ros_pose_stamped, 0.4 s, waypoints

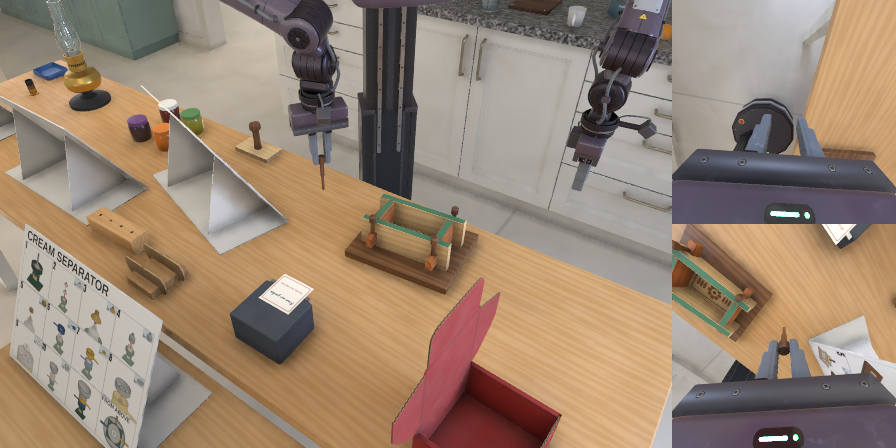R 363 -211 1048, 0 0 -100, 18 -98 0, 14. L 408 341 971, -1 -1 -100, 81 -58 0, 34. Base. Camera 1306 -225 1666, -76 3 -65, 7 100 -4
right_pose: {position: {x: 0.3631, y: -0.2108, z: 1.0485}, orientation: {x: -0.996, y: -0.088, z: 0.001, w: 0.001}}
right_gripper: {position: 0.0143}
left_pose: {position: {x: 0.4076, y: 0.3407, z: 0.9710}, orientation: {x: 0.889, y: 0.457, z: -0.006, w: 0.001}}
left_gripper: {position: 0.0336}
base: {forward: 0.0000, left: 0.0000, turn_left: 0.000}

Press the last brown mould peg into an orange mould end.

right_pose: {position: {x: 0.3263, y: -0.0778, z: 1.0061}, orientation: {x: -0.996, y: -0.088, z: 0.001, w: 0.002}}
right_gripper: {position: 0.0003}
left_pose: {position: {x: 0.4077, y: 0.3416, z: 0.9707}, orientation: {x: 0.889, y: 0.457, z: -0.006, w: 0.001}}
